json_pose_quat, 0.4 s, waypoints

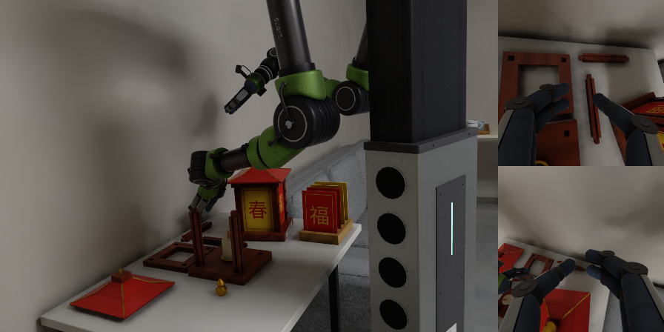R 603 -45 1215, 54 54 -65, 71 -71 0, 13, tips 0 -16 145, 12 14 146, -12 14 146. L 480 180 931, 61 -4 -79, 21 -95 21, 30, tips 0 24 145, 12 -23 147, -12 -23 146. Base. Camera -566 828 1299, 77 -61 -19, -63 -77 -8
{"right": {"position": [0.603, -0.045, 1.215], "rotation": [0.161, -0.838, -0.347, -0.388], "gripper": 0.013, "thumb": [0.000, -0.016, 0.145], "index": [0.012, 0.014, 0.146], "middle": [-0.012, 0.014, 0.146]}, "left": {"position": [0.480, 0.180, 0.931], "rotation": [0.067, 0.937, 0.134, 0.314], "gripper": 0.030, "thumb": [0.000, 0.024, 0.145], "index": [0.012, -0.023, 0.147], "middle": [-0.012, -0.023, 0.146]}, "base": [0.000, 0.000, 0.000]}

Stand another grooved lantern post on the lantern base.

{"right": {"position": [0.599, -0.047, 1.217], "rotation": [0.162, -0.838, -0.346, -0.390], "index": [0.012, 0.015, 0.147], "middle": [-0.012, 0.015, 0.147]}, "left": {"position": [0.477, 0.178, 0.933], "rotation": [0.065, 0.937, 0.134, 0.316], "index": [0.012, -0.023, 0.146]}, "base": [0.013, 0.009, 0.001]}
